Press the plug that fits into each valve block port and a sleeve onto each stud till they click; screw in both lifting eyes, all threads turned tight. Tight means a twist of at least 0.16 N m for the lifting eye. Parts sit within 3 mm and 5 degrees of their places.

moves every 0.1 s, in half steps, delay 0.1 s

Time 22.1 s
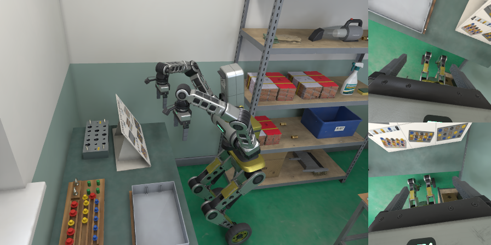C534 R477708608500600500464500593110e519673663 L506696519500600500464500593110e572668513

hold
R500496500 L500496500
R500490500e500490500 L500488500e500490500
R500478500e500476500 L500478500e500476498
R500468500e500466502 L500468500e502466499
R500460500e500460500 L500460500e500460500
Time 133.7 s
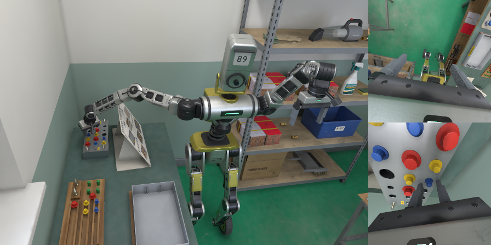C534 R367762595475593528426500433033e446679583 L626645476500600500402500479110e642618541

R512476449491534494500
R516484417486550490500
R519488398484560490500
R521488388482564491500
R522488386481564495500e486494449
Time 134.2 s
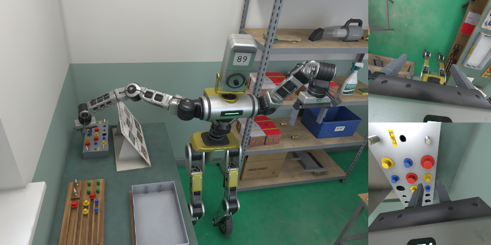C534 R370755578489596525407500462033e442676575 L626645476500600500402500479110e642618541

R522490386480562497500
R520492385480562499500
R518492385479564503500
R516494384478564505500
R516494384480564507500
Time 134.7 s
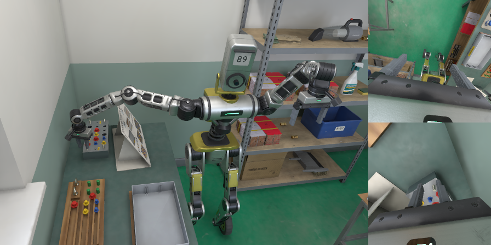C534 R375753550501599510401500515033e440674565 L626645476500600500402500479110e642618541

R514496384481564510500
R513498386483564510500
R511498387485564513500
R511500387486564515500
R510502389487564518500
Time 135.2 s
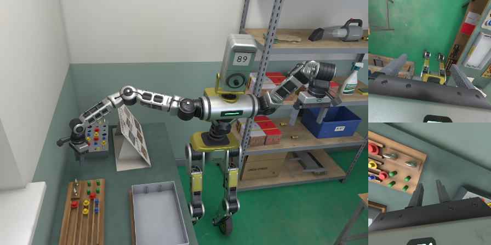C534 R380751515492599493432499573033e439671558 L626645476500600500402500479110e642618541

R510506389489564518500
R510510391491564520500
R510516393493564521500
R509522397497564520500
R508530409500560518500
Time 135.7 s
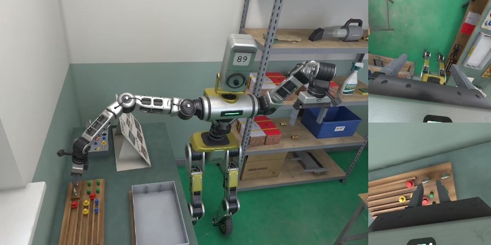C534 R383753485470595496485499599033e439675541 L627645476500600500402500479110e642618541

R507540430500554518500
R505540454501542515500
R503536478502528511500
R502526492501514506500
R499516498
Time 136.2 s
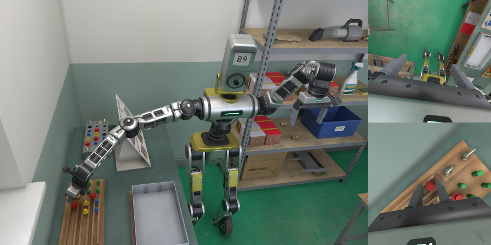C534 R385763468459590513529500596033e446693519 L627645476500600500402500479110e642618541

hold
R500502500
hold
hold
R500502502
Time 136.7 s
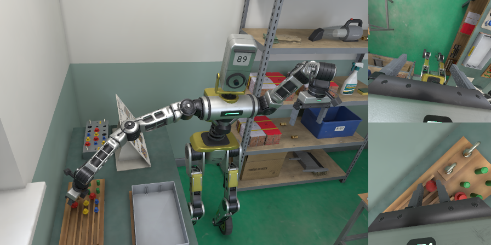C534 R385765468458590513531500595033e447695517 L627645476500600500402500479110e642618541

R500510502
R502518500
R502522499
R500522500
R500514500
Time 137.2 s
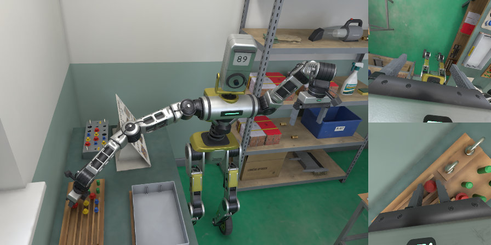C534 R385769468458590513531500595033e448696516 L627645476500600500402500479110e642618541

hold
hold
hold
R500500500500500500468
hold
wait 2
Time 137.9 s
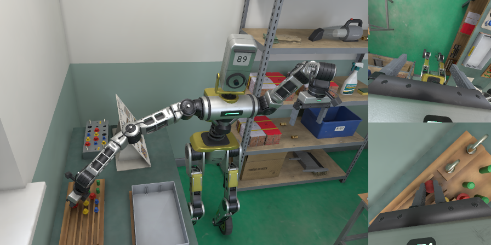C534 R385771468458590513531500595019e448697515 L627645476500600500402500479110e642618541

R500490500
R500472500
R501450506500504500500
R497432520500508500500
R494428540500510500500
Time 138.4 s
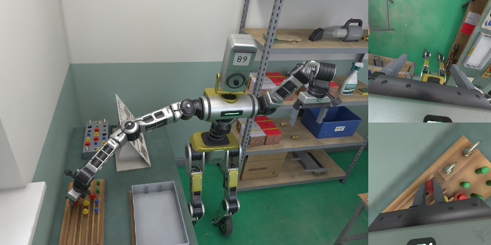C534 R385765469458590514532500595019e446694518 L627645476500600500402500479110e642618541

R490434566500512500500
R487444585500512498500
R487458596500512498500
R488470600500514498500
R488478602500514498500
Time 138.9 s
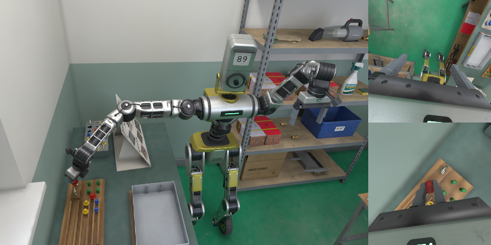C534 R382749484460590517540500592019e439677537 L626645476500600500402500479110e642618541

R485482603500514500500e502454568
R487488606500514500500e503462563
R487492604500512498500
R485494603502512500500
R485496603502512500500
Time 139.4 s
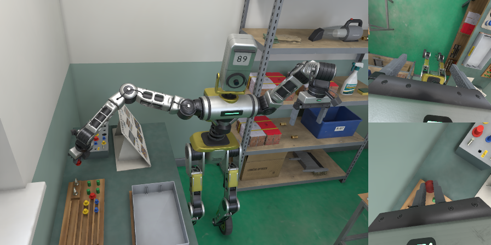C534 R378744516463590523552500585019e440664554 L626645476500600500402500479110e642618541

R487500604500512500500
R487500604500514500500
R487502604500514500500
R485504603500512500500
R485506603500512498500
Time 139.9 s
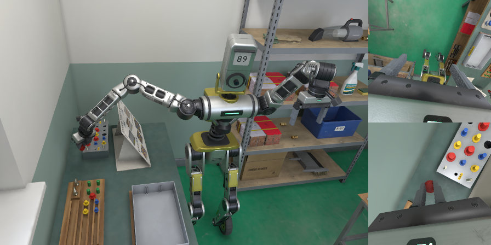C534 R375744541465590527562500579019e443658567 L627645476500600500402500479110e642618541

R487508604500512498500
R487508604500512500500
R486510601500512502500
R487512596500512500500
R490512584502508500500
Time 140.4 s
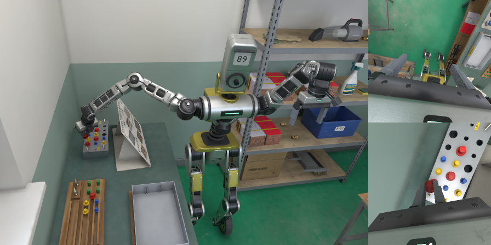C534 R371746573469590531571500570019e446661578 L627645476500600500402500479110e642618541

R492510566502506500500
R493510544
R496512524
R497510512
R499504504
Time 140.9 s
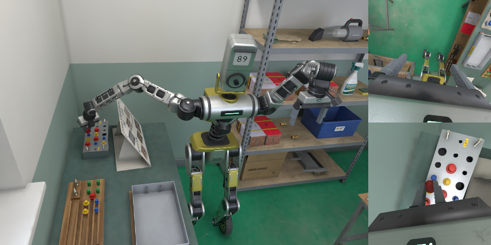C534 R369750589471590533574500567019e447666583 L627645476500600500402500479110e642618541

hold
hold
hold
B496500500
B484500500
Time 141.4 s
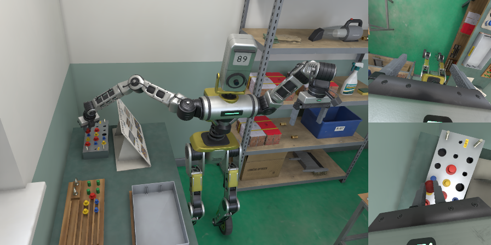C534 R369750589471590533574500567019e447666583 L627645476500600500402500479110e642618541

B468500500
B455500500
B449500500
B451500500
B461500500
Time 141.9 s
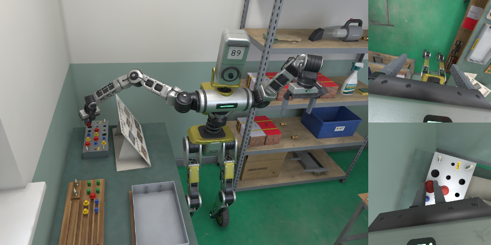C534 R364750610471590533574500567019e443666600 L622645497500600500402500479110e638618558

B477500500
hold
hold
hold
hold
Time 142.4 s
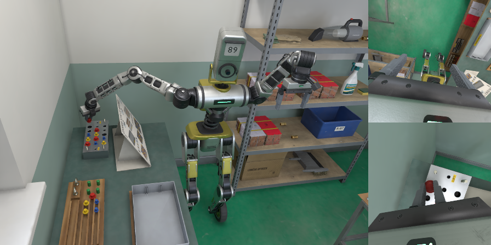C534 R362750617471590533574500567019e441666611 L620645504500600500402500479110e636618570

hold
hold
hold
R500510500
R500520502
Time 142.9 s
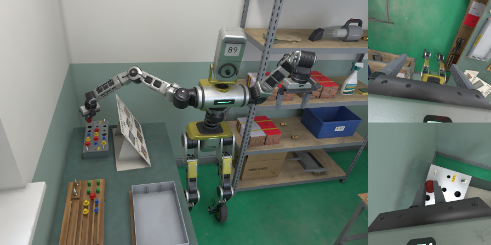C534 R362750617471590533574500567019e441666611 L620645505500600500402500479110e636618569

R498524500
R498524500
R500522502
R500522500
R500514500
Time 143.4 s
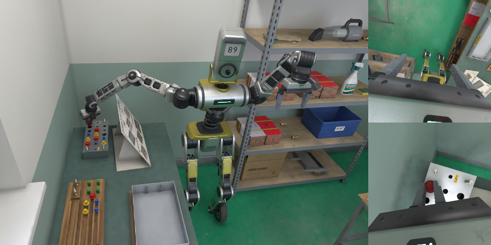C534 R362757618471590533574500567019e440670610 L620645505500600500402500479110e636618569

R498506500
hold
hold
hold
R502508500
R500516500
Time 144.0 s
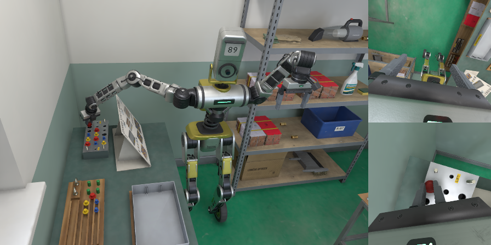C534 R362758618471590533574500567019e439672610 L620645505500600500402500479110e636618569

R499520498
R500520498
R500528500
R498534501
R495532505
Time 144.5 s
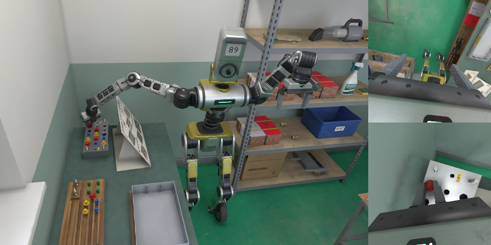C534 R362761617470589533574500567020e438674609 L621645505500600500402500479110e636618569

R492522508498500500500
R494512507
R495500505
R496498507
R496498507
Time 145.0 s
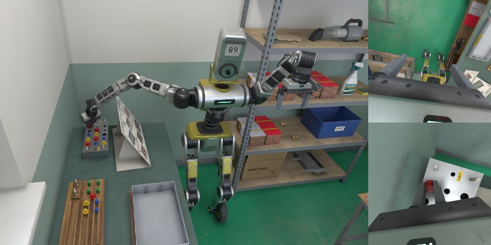C534 R363762617471590532574500567020e439675610 L621645505500600500402500479110e636618569

hold
hold
hold
R494504507
R494508507
R494512509
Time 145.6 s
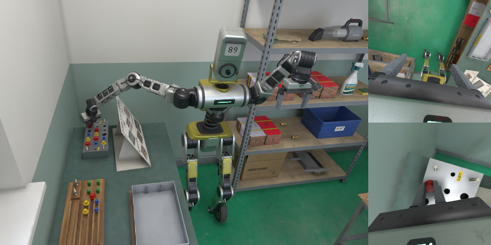C534 R363762617471590532574500567020e439675610 L621645505500600500402500479110e636618569

R494518509
R494522509
R492526508
R491528510
hold
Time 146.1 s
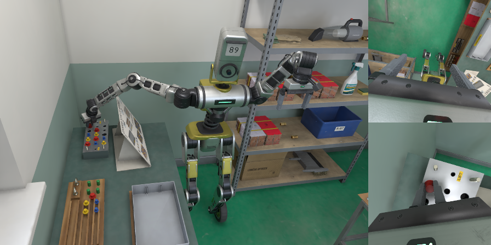C534 R363762617471590532574500567020e438676609 L622646504500600500402500479110e636618569

R494522509
R494516509
R494510507
R494506507
R496500507
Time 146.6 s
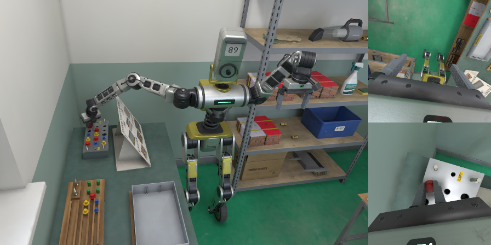C534 R362763617471590532574500567020e439676610 L621645505500600500402500479110e636618569

R496496507
R496494507
hold
hold
hold
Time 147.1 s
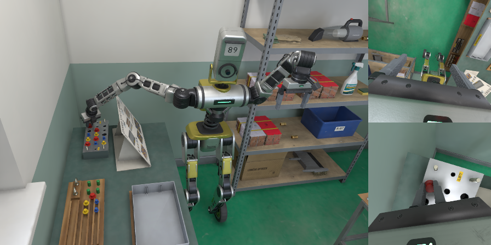C534 R362762617471590532574500567020e439675610 L620645505500600500402500479110e636618569

R500500500500500500500
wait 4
R500500502500500500513
hold
hold
hold
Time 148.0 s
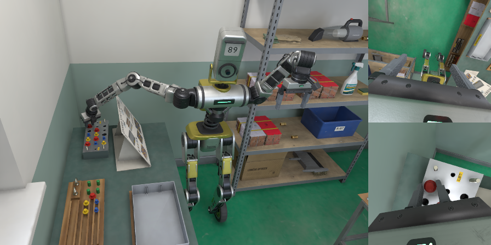C534 R362762617471590532574500567033e439675610 L620645505500600500402500479110e636618569

R500498500
R498494501501500502500
R497496503
R500502502
R500506500
hold
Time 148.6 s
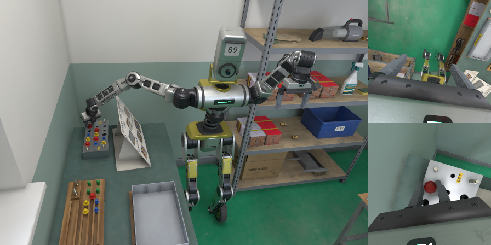C534 R362762617470590532574500567033e439674610 L620645505500600500402500479110e636618569

hold
hold
R500500500500500500468
hold
hold
hold
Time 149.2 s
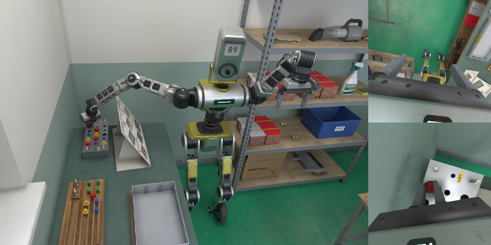C534 R362762617470590532574500567019e439675610 L620645505500600500402500479110e636618569

R500502500
R500506502
R498512501
R497516503
R497520503
R497522503
R497526503
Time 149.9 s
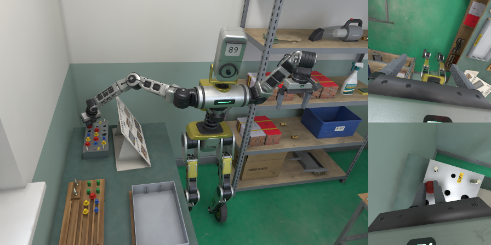C534 R362762617470590532574501567019e439676610 L621645505500600500402500479110e636618569

R497524503500500498500
R497518503
R498512501
R500508502
R500502502
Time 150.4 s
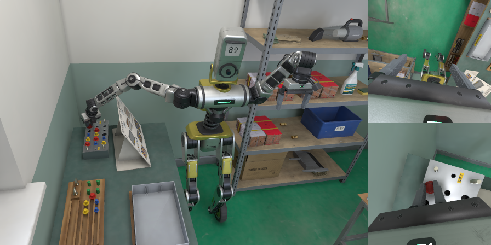C534 R362763617470590533574500567019e438676610 L621645505500600500402500479110e636618569

R500498502
R500494500
R500492500
hold
hold
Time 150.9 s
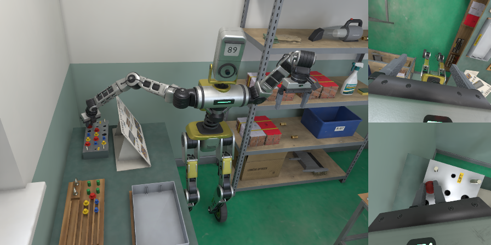C534 R362763617471590532574500567019e439675610 L620645505500600500402500479110e636618569

R502498500
hold
hold
hold
R502498499500500500513
hold
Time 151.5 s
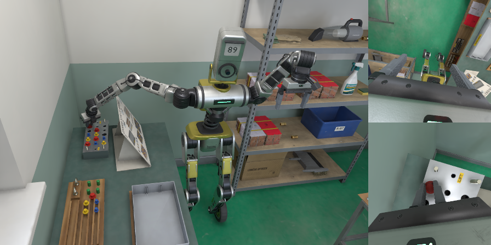C534 R362763617471590532574500567019e439675610 L620645505500600500402500479110e636618569

hold
hold
R498498500
R498482500
R501466494500498500500
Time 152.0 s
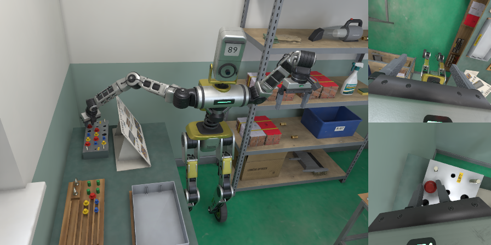C534 R362762617471590532574500567032e439675610 L620645505500600500402500479110e636618569

R511466470500492500500
R519472441499486498500
R525482415499484498500
R530490402499482498500
R534496395499480498500
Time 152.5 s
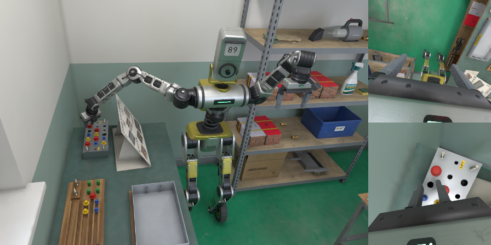C534 R365754606469590529568500573032e440665609 L620645505500600500402500479110e636618569

R534498395499480498500
R532500395499480498500
R531500396499480498500
R531502396497480497500
R531504396497480497500
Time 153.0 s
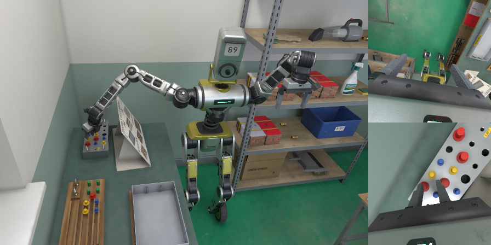C534 R375753574465591521551500586032e438660601 L620645505500600500402500479110e636618569

R533504397499480498500
R534504395499480498500
R532506395499480498500
R533506397499480498500
R533506397499482498500
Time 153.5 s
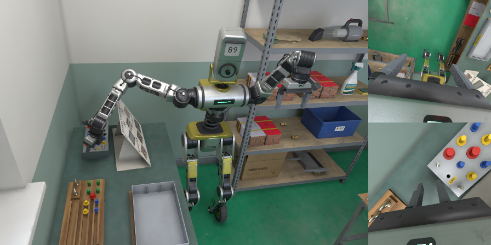C534 R385755545464593513534500594032e435662590 L620645505500600500402500479110e636618569

R533506397499482498500
R531508396500480498500
R531508396500480498500
R534508395499480498500
R534508395499480498500
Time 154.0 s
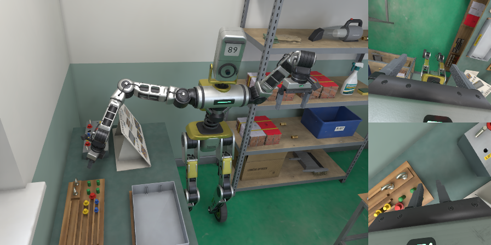C534 R394756517465593506516499599032e432671576 L620645505500600500402500479110e636618569

R533510397499480498500
R533510397499480498500
R533510397499480498500
R533512397500480498500
R533514397500480498500
